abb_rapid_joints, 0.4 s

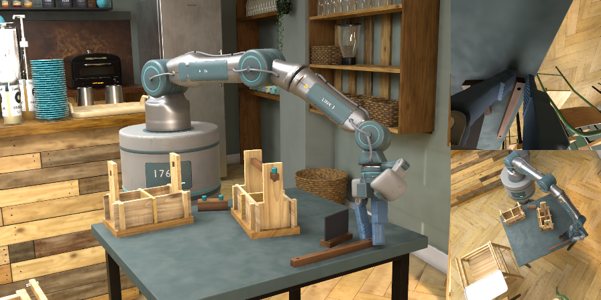R joints -45 80 42 -19 49 120, 636 517 15, 30 -4 -95, 86 45 25, 20. Torso joints 259. Base. Camera 1808 106 481, -98 5 -19, 6 100 -3
MoveAbsJ [-44.8,79.5,42.4,-18.9,48.7,119.8], vmax, fine, tool0;
g_MoveTo 19.8;
Set_torso [259.0];
Set_base [0.0,0.0,0.0];

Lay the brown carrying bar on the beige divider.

MoveAbsJ [-44.8,79.5,42.4,-18.8,48.8,119.7], vmax, fine, tool0;
g_MoveTo 6.8;
Set_base [0.1,0.2,0.0];
